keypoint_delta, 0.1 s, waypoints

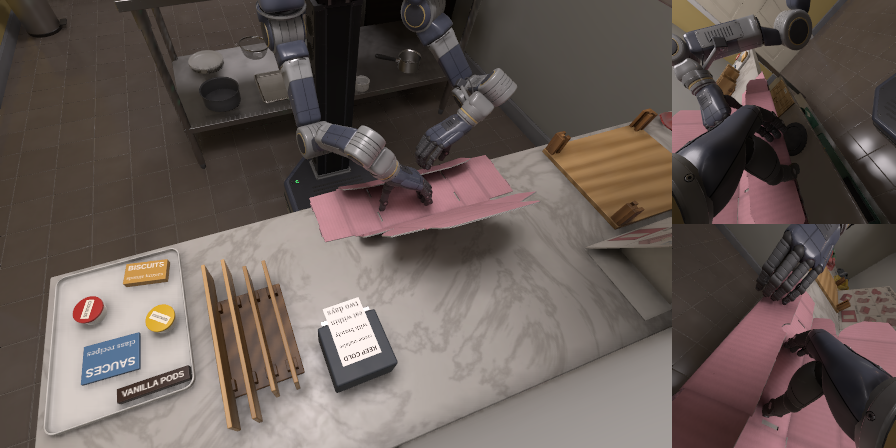R 192 732 560, 8 98 -18, 94 -1 33, 96, tips 15 -9 123, 20 103 125, 4 103 125, -12 102 122, -28 102 104. L 288 723 709, -4 99 -13, 95 8 31, 51, tips 15 -14 124, 21 -80 126, 4 -80 126, -11 -80 121, -30 -83 109. Base. Camera 1567, 2 83 55, 100 -3 0

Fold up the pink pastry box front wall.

R502516499509498507480502498t505505501i502495501m503499501r500500500l500499501 L493495518506499506498500500t500501500m500500500r494495502l499501500 B500499500
